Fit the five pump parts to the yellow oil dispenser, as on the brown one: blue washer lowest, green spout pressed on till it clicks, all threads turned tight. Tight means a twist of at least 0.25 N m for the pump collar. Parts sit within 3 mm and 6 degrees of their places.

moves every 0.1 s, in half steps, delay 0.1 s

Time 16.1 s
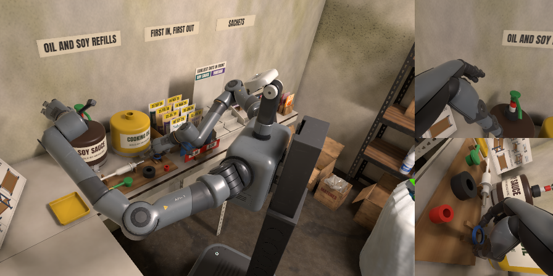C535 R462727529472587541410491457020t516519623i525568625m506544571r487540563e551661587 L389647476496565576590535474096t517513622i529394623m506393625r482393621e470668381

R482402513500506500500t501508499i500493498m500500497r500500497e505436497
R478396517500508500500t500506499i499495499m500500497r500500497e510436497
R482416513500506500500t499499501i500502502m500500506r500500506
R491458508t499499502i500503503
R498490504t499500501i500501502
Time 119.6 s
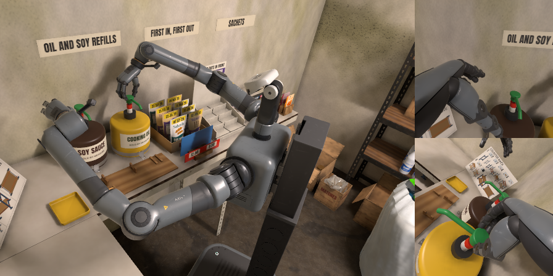C535 R425666553498600499432498427030t516519624i525565625m506565625r486544555e525643567 L389647476496565576590535474096t517513622i529394623m506393625r482393621e470668381

R500492500t501511499i500494499m500494499r500500501
Rt501510499i500495499m500495498r500499501
Rm500495498r500499502
Rt500509499i500496499r500499503
Rr500499503
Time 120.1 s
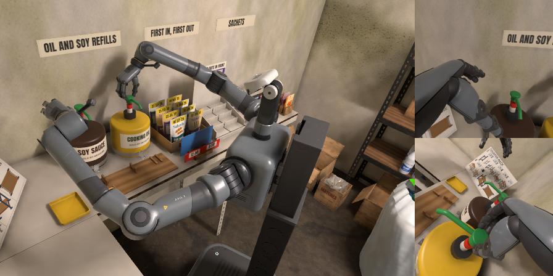C535 R425665553498600499432498427030t516518624i525565625m506565625r486543557e525643567 L388647476496565576590535474096t517513622i529394623m506393625r482393621e470668381

Rt500506499i500497499m500497499
Rt500502500i500499500m500499500r500500499
Rt500499500i500501500m500501500r500501498
Rt500499500i500501500m500501500
Rt500498500i500502500m500502500
Rt500497500i500503500m500503500
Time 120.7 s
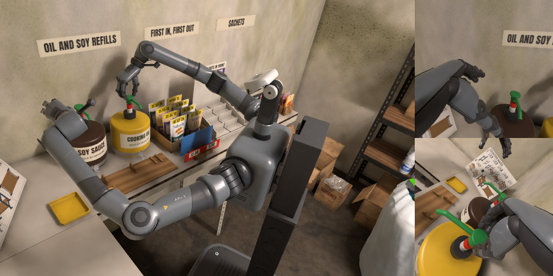C535 R425665553498600499432498427033t515517624i525566625m506566626r486543557e525643567 L389647476496565576590535474096t517513622i529394623m506393625r482393621e470668381

R501500502t501495500i501507500m500507500r500499501
Rt501492499i501513499m500513499r500499504
Rt501489499i502516499m500517499r500499505
Rt501487499i502517499m500518499r500499505
Rt500486500i501516500m500516500r500499505
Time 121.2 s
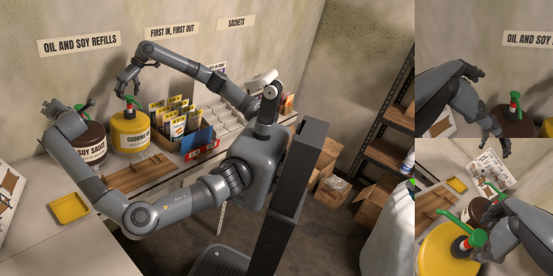C535 R425665553498600499432498427059t516506623i527582625m506582625r487542561e525643567 L389647476496565576590535474096t517513622i529394623m506393625r482393621e470668381

Rt500492500m500510500r500499504
Rt500498500
Rt500502500i500501500
R500496500r500500501e503490498
R502472499t500501500
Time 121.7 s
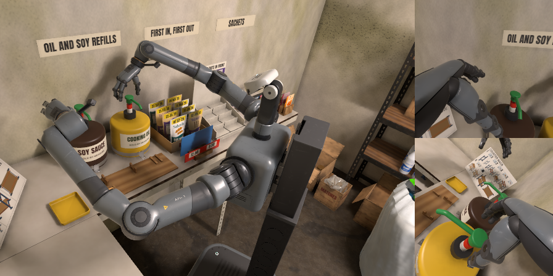C535 R425665553498600499432498427081t517498623i528595625m506595625r487540566e525643567 L389647476496565576590535474096t517513622i529394623m506393625r482393621e470668381

R506446499501500502500
R521438493505502504500
R540446489509508508500
R558462485516512512500
R574478484519512512500
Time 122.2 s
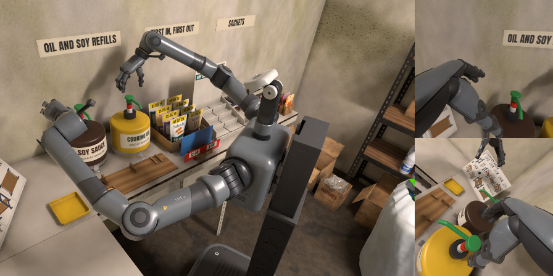C535 R431652551493600505429499430080t517498623i528595625m506595625r487540567e529637569 L388647476496565576590535474096t517513622i529394623m506393625r482393621e470668381

R584486478520514514500e594486557
R589488475521514516500e600480547
R582490474520514514500e585484532
R572492477516512512500
R550494483512508509500
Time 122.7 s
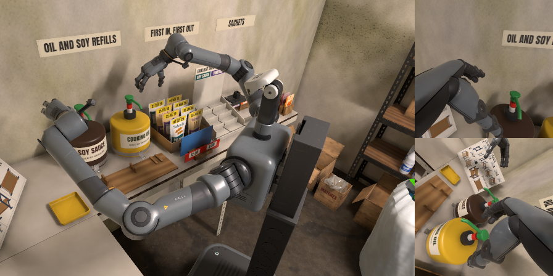C535 R453648547481595525420500440080t517498623i528595625m506595625r487540567e554633584 L389647476497565576590535474096t517513622i529394623m506393625r482393621e470668381

R531496489507504505500
R515498494
R504500500502500499500
R500500500
hold
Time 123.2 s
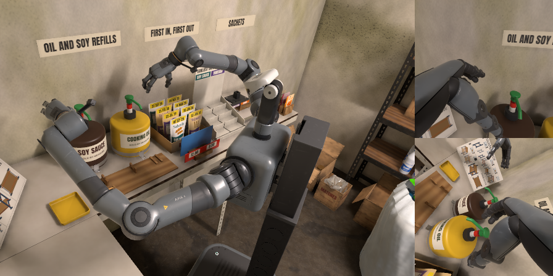C535 R459647545479593531418500443080t517498623i528595625m506595625r487540567e561633586 L389647476496565576590535474096t517513622i529394623m506393625r482393621e470668381

hold
hold
hold
hold
hold
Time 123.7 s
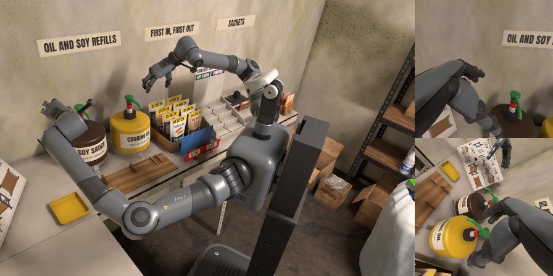C535 R458647545479593531418500443080t517498623i528595625m506595625r487540567e561633585 L389647476496565576590535474096t517513622i529394623m506393625r482393621e470668381

hold
hold
hold
hold
hold
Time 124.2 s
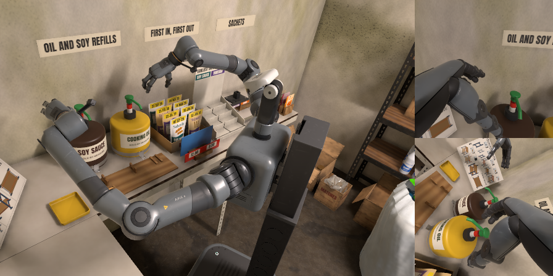C535 R458647545479593531418500443080t517498623i528595625m506595625r487540567e561632585 L389647476496565576590535474096t517513622i529394623m506393625r482393621e470668381

done
